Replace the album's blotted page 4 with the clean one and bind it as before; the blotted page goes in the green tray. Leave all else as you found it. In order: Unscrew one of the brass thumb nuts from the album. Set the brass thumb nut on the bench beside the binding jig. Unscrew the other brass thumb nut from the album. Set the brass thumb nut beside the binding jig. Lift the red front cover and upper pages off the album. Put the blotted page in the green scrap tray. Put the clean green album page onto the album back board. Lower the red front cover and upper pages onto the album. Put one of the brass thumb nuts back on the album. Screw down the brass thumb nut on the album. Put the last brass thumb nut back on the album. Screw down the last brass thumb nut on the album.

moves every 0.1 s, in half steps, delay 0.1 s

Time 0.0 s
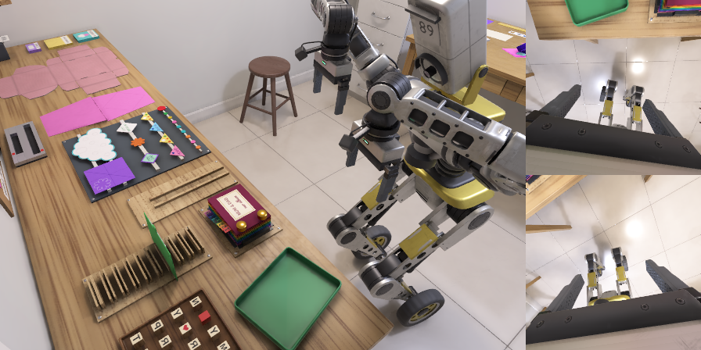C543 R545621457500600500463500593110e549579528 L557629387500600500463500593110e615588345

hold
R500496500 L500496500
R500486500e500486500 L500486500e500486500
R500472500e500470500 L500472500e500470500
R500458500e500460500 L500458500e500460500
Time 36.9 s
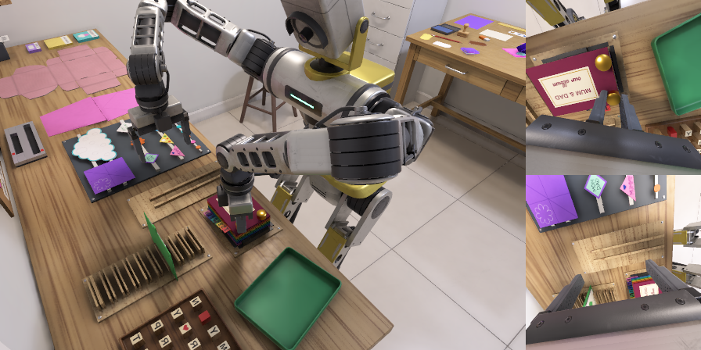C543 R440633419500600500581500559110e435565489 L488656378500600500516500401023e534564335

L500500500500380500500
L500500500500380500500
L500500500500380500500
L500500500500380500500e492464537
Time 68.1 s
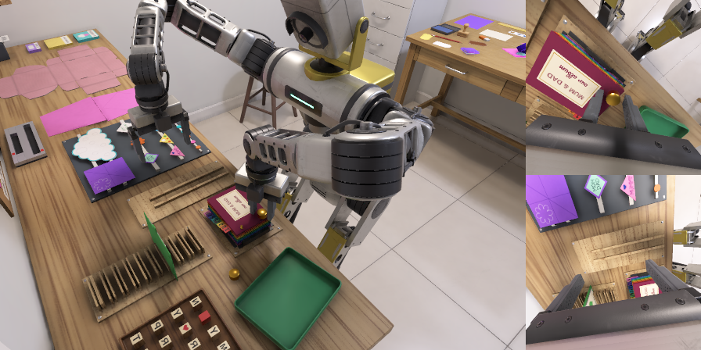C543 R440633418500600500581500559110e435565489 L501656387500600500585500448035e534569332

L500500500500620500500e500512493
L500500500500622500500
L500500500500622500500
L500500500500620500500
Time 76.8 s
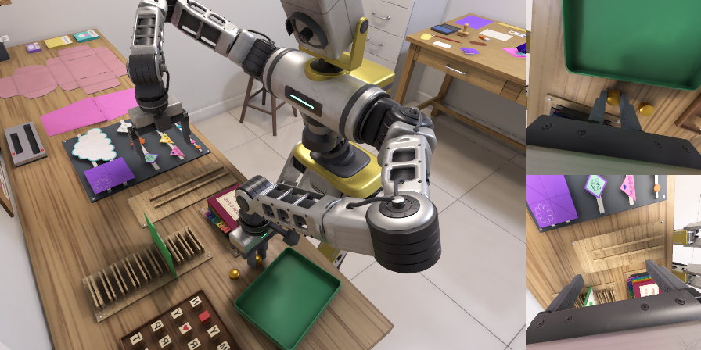C543 R440633418500600500581500559110e435565489 L498670364500600500430500429031e548587320

hold
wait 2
L500486500
L500470500
L500448500
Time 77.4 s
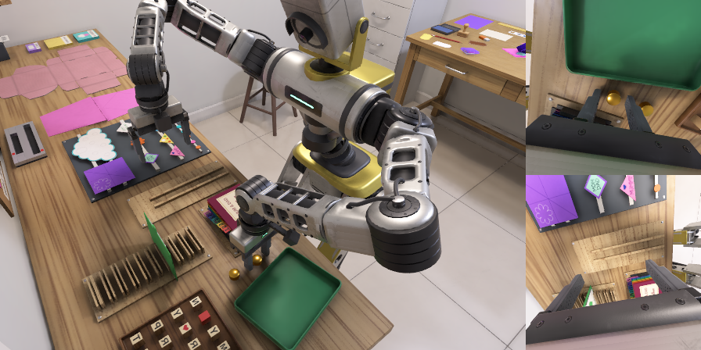C543 R440633418500600500581500559110e435565489 L498669364500600500430500428044e548586320

L500428500
L500418500500502500500e522454504
L499418502
L490422503500504500500
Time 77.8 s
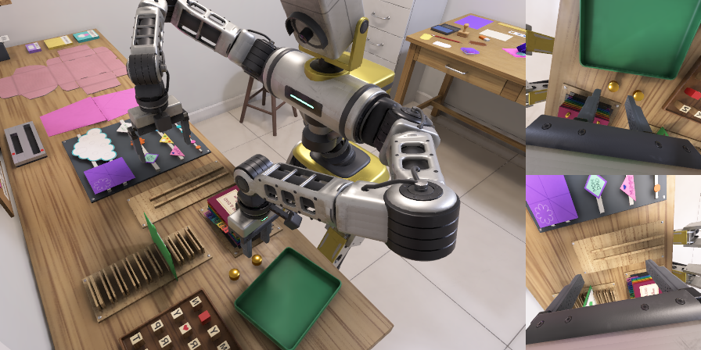C543 R440633418500600500581500559110e435565489 L498657364500600500430500429044e552579320

L482430504500506500500
L468446509501508498500
L453462515501508498500
L433478519500508500500
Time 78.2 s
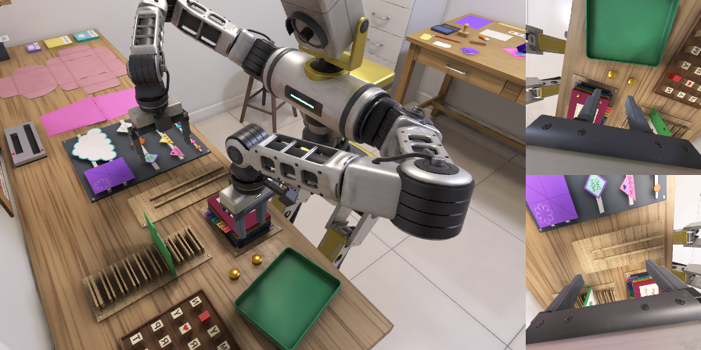C543 R440633419500600500581500559110e435565489 L494640365500600500427500432044e551573323

L416490524500508500500
L407498527500506500500e417498542
L405500528500506500500
L408500528499508502500
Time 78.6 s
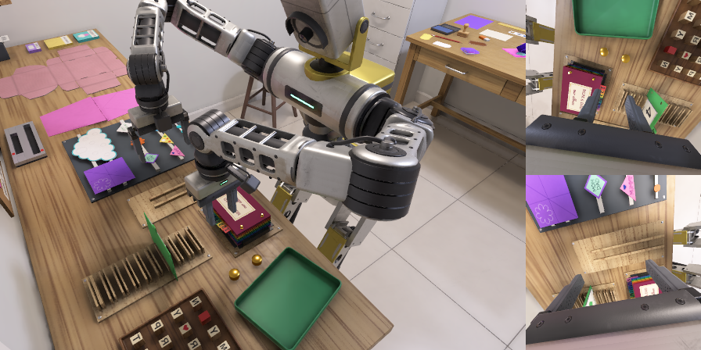C543 R440633418500600500581500559110e435565489 L480637369501600500423501436044e536572330

L415502526499508502500
L435502519500506503500
L460500510
L482500504
